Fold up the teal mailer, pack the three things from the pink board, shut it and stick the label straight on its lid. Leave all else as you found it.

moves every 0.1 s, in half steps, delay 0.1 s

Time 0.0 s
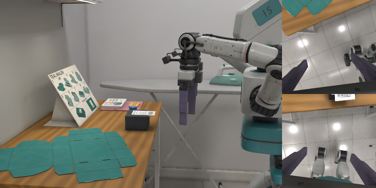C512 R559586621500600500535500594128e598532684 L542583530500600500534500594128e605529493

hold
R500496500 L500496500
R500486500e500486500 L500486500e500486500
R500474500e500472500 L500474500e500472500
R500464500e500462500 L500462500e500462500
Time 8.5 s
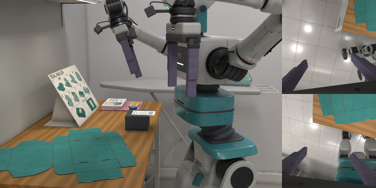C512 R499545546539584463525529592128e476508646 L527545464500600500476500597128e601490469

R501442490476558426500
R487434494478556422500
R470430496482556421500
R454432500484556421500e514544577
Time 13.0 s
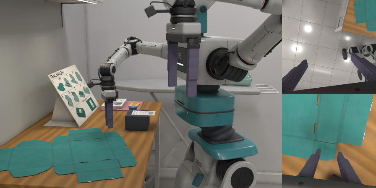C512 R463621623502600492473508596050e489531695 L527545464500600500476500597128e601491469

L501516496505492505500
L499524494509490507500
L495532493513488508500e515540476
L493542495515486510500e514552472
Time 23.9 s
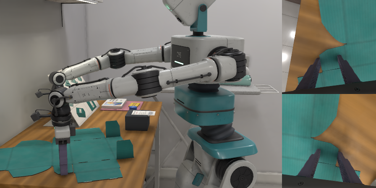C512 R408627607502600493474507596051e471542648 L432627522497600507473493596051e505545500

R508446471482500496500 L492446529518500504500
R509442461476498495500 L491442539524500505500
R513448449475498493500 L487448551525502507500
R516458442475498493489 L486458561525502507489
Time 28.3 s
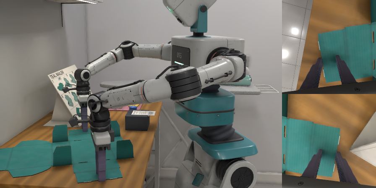C512 R432629635502600493474508596040e483536687 L466629510498600507474492596040e528540467

R504468486 L496468516
R505458480 L495456520
R506454473492500497500 L492454527508500503500
R508456467488498496500 L490456533512500504500
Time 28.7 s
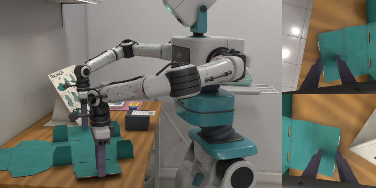C512 R432622633502600493474507596041e484533687 L466622511498600507473493596041e529537467

R511460461488498496500e502482500 L489460539514500504500
R511468463488500496500 L489466539514502504500e500488502
R501480494488500496500 L499478506512502504500e516490488
R492494533490500497500 L508494467510500503500e536502473
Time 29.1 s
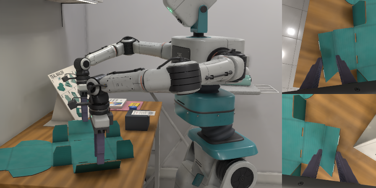C512 R434614628504599487474514596040e484530688 L464614517496599514474485595040e530535466

R485518554490500499500 L515520448508500503500e545514468
R487542549490500499500 L515544451508500503500e540520475
R492562529492500497500 L506560471508500503500
R497562506 L499562494
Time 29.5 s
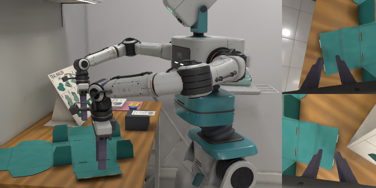C512 R431618637505598481474520594039e487533692 L467618508494598519474480595040e536537461

R504540484 L496540516
R508510473504500503500 L492510529496500499500
R508482471509500505500 L492482529490500499500
R506466473516500504500 L493466525484500496500
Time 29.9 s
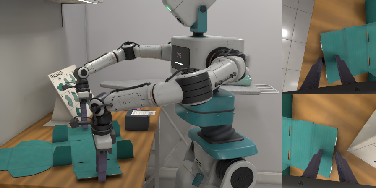C512 R432627635506598480474521594039e486537690 L466627510494598520474479594040e535541462

R508460467518500504500 L490458531482500496500
R512462455520500505500 L488462543480500495500
R515474448516500504500 L487474553482500496500e447474547
R513486449512500504460 L487486551488500496460e449480550
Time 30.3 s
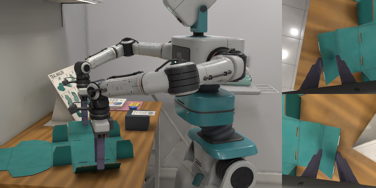C512 R433619629501600494474506596040e482531685 L464619515497600506474494596040e526536469

R510496469506500501500 L492494533494500497500e474492527
hold
R500502498500500500500 L500502502
R500502500
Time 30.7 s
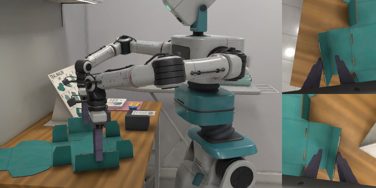C512 R435616623500600500474500596040e479529680 L463617522499600500474500596025e519533475

hold
hold
hold
hold
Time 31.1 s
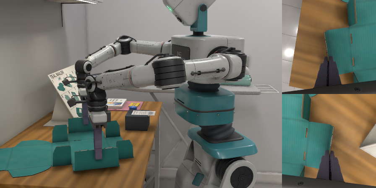C512 R435617622500600500474500596002e479529680 L463617522499600500474499596002e520534475

R500490500 L498490498
R501478496 L496476497
R501460490 L495460505
R505446480 L494448515
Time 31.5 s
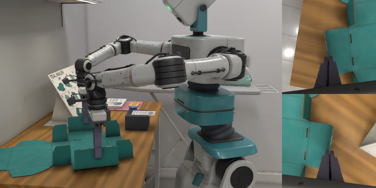C512 R435615622500600499474501597002e480528680 L462615522499600501474499597002e520533475

R508442469 L492442531
R512446457 L488444543
R515456448e492474471 L485454552e477474535
R516466440e491476464 L484464560
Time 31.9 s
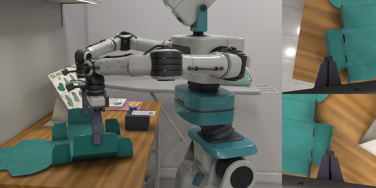C512 R437603616500600501474499597002e479523677 L461603527500600499474501597002e517528478

R517478436e487486460 L484478562
R516488438498500500538e487492460 L484488560502500500538
R512496457 L488496543
hold
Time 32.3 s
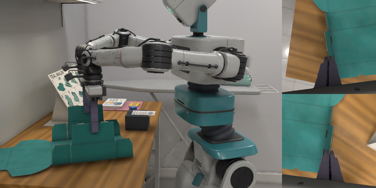C512 R440598604500600501474499597002e476520668 L457598540500600499474501597002e511524488

R496498512 L504500488
R489500539 L511500463
R483498564 L517498436
R475494581 L525494419500502500515
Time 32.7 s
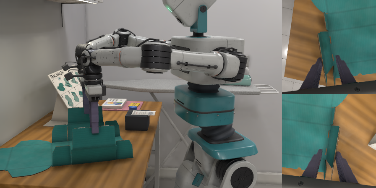C512 R440597605500600500474500597040e477520670 L458598539500600500474500597040e512525487

R460482569500496500500 L543480433500512500500
R450472540500486500500e502492502 L559468466498524502500e547478454
R456478494500464500500e488490470 L562478522496540501500e520478485
R471492458502442500500 L559496574496554501500e488488517
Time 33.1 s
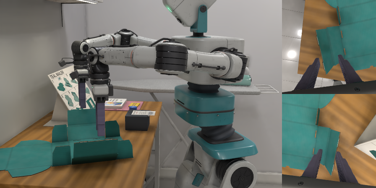C512 R432594619500600499470500595040e479520677 L467594526498600500483500599055e522523474

R483504433502432500500 L557506598496562499500e469492536
R491506418500430502500 L557506602496562499500
R494506412500430502500 L551508602496562501500
R494506412500430500500 L541514602496562501500
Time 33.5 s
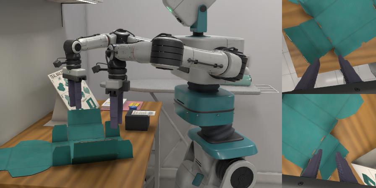C512 R427593606500600500430500571040e475521664 L479593544497600497526504596055e517521480

R491508414500430500500 L518526603496562501500
R489512420500430502540 L498536607496562501500
R484526441500430502540e496518437 L486540607498562502500e457522597
R478542465498432502540e498524453 L482542607498562502500e465520596
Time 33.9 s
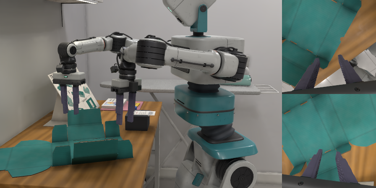C512 R425595587501600501403500526040e471525646 L484599567493600495567508574055e506523498

R473560492498436502540e497536473 L480544604497562504500e471526597
R470572512500444502540e498544486 L478546604497558504500e479528596
R473578521500468502540e497546496 L469556595500540502500
R481578522500490500540e502542500 L463564580500522502500
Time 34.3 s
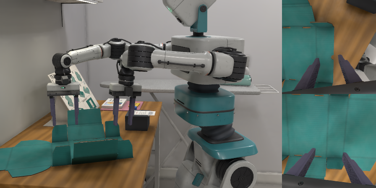C512 R419610585500600500403500476080e471535638 L479610593490599496594510532055e500531525

R487564520500498500540e501534504 L471562551
R494546513500500502539e501522508 L485552522
R499522508 L494530503
R500506502 L498510500
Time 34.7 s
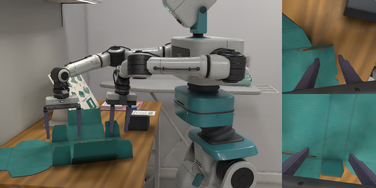C512 R417621588500600500404500474120e471540639 L475621602490599497596511526055e500537533

hold
hold
hold
hold
R498518502 L496516499
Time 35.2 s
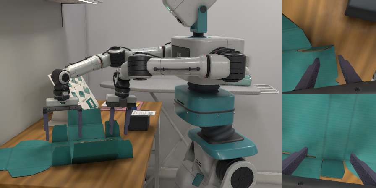C512 R417622588500600500403500474125e471540639 L475622602489599497596511526055e500538533

R498538502 L494532499
R498544500 L496534499
R498538500 L496526499
R500530498 L488514498
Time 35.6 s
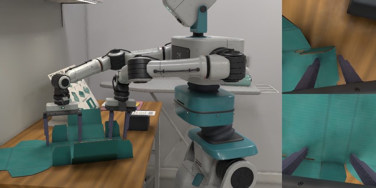C512 R417629589500600500403500474125e471544637 L474628602489599497596511526055e500541534

R500538500 L478508495
R500540500 L471506492
L471504492500500502500
L475496493
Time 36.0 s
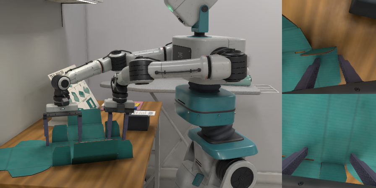C512 R417629589500600500403500474125e472545636 L472628602491600497596510526056e500542534

L475486493
L473470492499498508500
L469462490499498510500
L463458489496498512500
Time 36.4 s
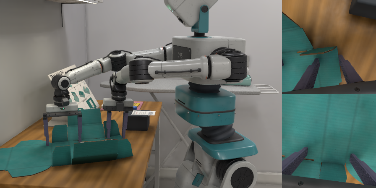C512 R417629589500600500403500474125e472545636 L472626602491600498596509525057e500541534

L459458488496498512500e498464498
L472464496499500510500e500466500
L475470493497500510500
L506478501497500508500
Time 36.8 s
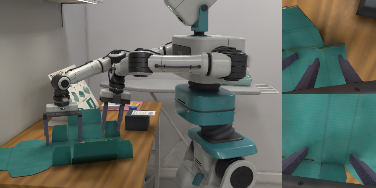C512 R417629589500600500403500474125e471544636 L466616600483599496595517526055e500534533

L541488513
L552516515499500504500
L545540512497500504500
L521556507498500502500
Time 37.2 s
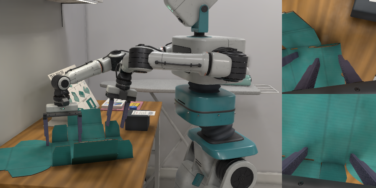C512 R417629589500600500403500474125e471545636 L474616602478597494594523526055e500533534

L498556502500500502500
L476536495502500498500
L465512489503500492500
L459492488504500486500
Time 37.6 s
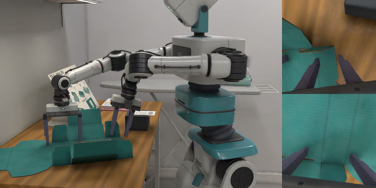C512 R417629589500600500403500474125e471544636 L474624602477597494594524526055e500537535

L461482491504500482490e499494492
L465476491509502481500
L469476494515502480475
L471484492522500485500
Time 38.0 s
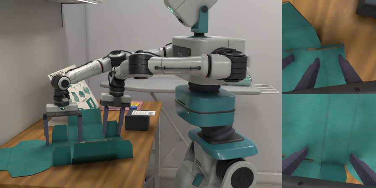C512 R417629589500600500403500474125e471545636 L467620600488599498596512526047e500537532

L469496492527500492500
L469514492530502500500
L471530492531502506500
L478540495533500508500
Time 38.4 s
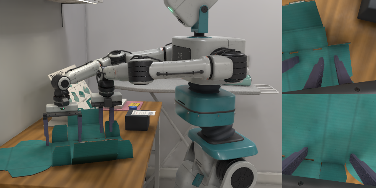C512 R417629589500600500403500474125e471545636 L461619598495598517597501526030e500541522

L486544498533500508500
L492542499527500508500
L494538499522500505500
L496530499512500502500
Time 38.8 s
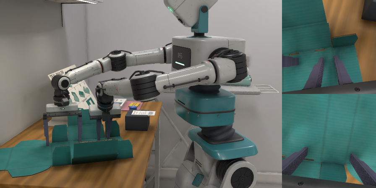C512 R417629589500600500403500474125e471545636 L458627598488591539597501526030e503552508

R500536498 L496534499
R500514498 Le499506510
R498486500498500500465
R486458502
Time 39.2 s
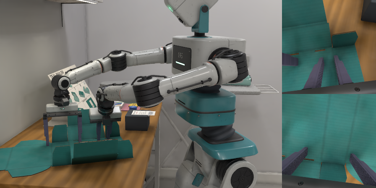C512 R417629589500600501403500474125e471544636 L458627598487588545597501526030e505554505

R468440510
R466456526
R474480541
R484494532
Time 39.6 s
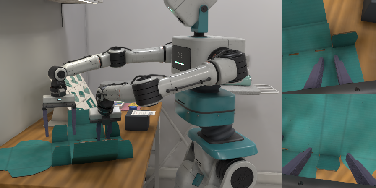C512 R413619591500600499403500474091e471540637 L458627598488588545597500526030e505553505

R492500511
hold
hold
hold
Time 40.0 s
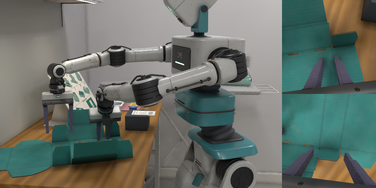C512 R411617595500600500403500474090e471540639 L458627598488588545597500526030e505553505

hold
R496506501
R494510501
hold
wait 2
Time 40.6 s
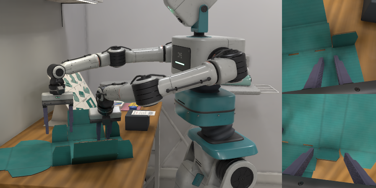C512 R411618595500600500403500474090e471540639 L458627598488588545597500526030e505553505

R522512475500500500520e498492502 L494514499492500499510
R541522453500500500535e499496504 L496496499484500496525
R533530466e499502496 L510480503472498496500
R513532490e499514494 L535470511462496499500
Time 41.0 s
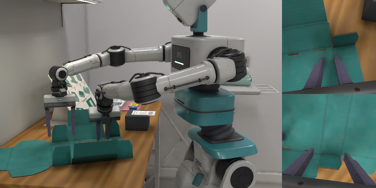C512 R415620590499600500403499474093e471539639 L458627597489591540597500526030e503551507

R502532498e499518490 L558480516456496500500
R500534500 L570500517454498500500
R500534500 L558514516462498501500
R500536500 L541524512472498500500
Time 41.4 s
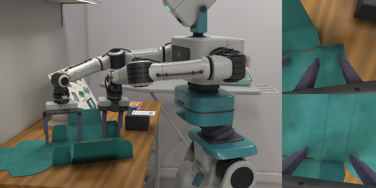C512 R416627589500600500403500474125e471542638 L469623601489599511596508527055e500541524

R500534500 L518530504484500498500
R500542500 L502534500
L490522499
L486514496
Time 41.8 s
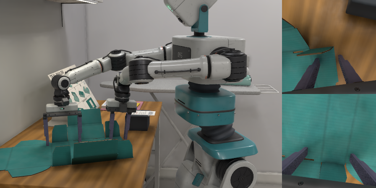C512 R417629589500600500403500474124e471544636 L475628602489599497596511526055e500542534

L478514495
L473512492
L465510491
L463508489
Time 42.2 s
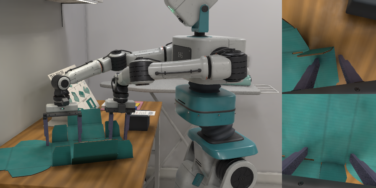C512 R417629589500600500403500474124e472544636 L474629602492600498596508525057e500543534

hold
L475508493
hold
hold
L477498493
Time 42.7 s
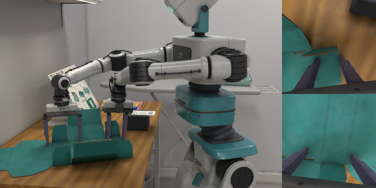C512 R417629589500600500403500474124e472544636 L472629602493600498596508525057e500543534

L477484493499498508500e499478494
L473470492499498510500e497468494
L469462490499498510500
L465460489498498512500
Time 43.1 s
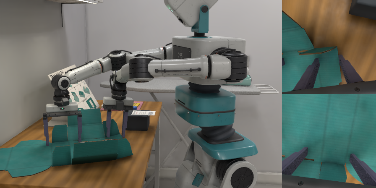C512 R417629589500600500403500474124e471545636 L472625602490600497596510526057e500540534

L459456488496498514500
L457462486496500512500
L469470494499502508500
L476484495499500506500
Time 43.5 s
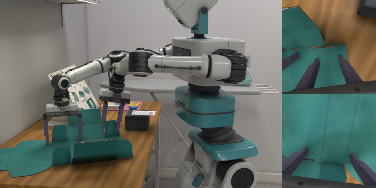C512 R417629589500600500403500474124e471545637 L464615599482598495595518526055e500534533

hold
hold
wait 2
L494506499
L492508499
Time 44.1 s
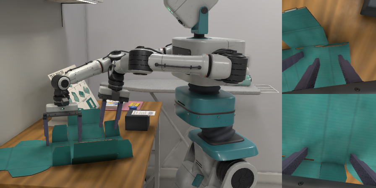C512 R417629589500600500403500474124e471545637 L464614599481598495595520526055e500533533

hold
hold
L519518507
L543534514
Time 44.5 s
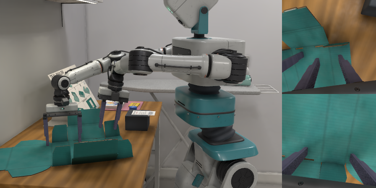C512 R417629589500600500403500474124e471545637 L463614599481598495595520526055e500534533

L549548515
L541556512
L521554507
L502542502
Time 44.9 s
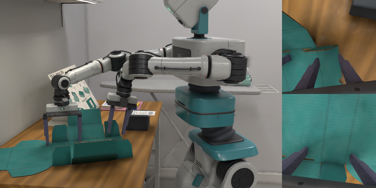C512 R417629589500600500403500474124e471545636 L473623602481598495595520526055e500538534

L488526496
L478512495
L469512492500500502500
L461508489499500508500e500490500
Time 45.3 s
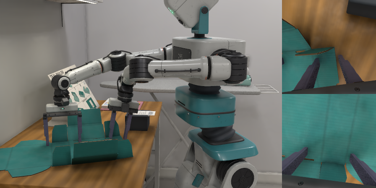C512 R417629589500600500403500474124e471545636 L474628602482598495595518526056e500541535

L465500489496498518500e499480506
L473492490493498525500
L473482492492500527500
R500542500 L471474492495500524500
